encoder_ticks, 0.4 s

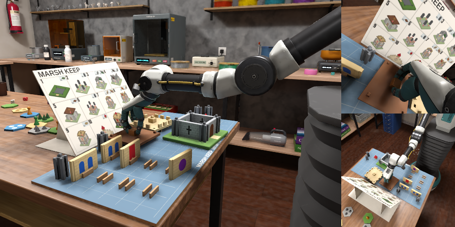R joints 48 -2 43 -6 -52 7, 688 -217 50, 0 0 -100, 100 -8 0, 22, tips 15 28 124, 23 65 125, 6 65 125, -10 40 64, -21 39 58. Torso joints 347. Base. Camera 184 507 357, 43 -86 -27, -90 -44 0
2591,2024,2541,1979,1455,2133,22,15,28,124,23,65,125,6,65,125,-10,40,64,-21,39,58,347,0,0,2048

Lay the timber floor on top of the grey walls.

2573,2025,2642,1986,1372,2122,7,18,54,116,22,54,122,6,51,120,-10,40,60,-20,39,55,347,0,0,2048
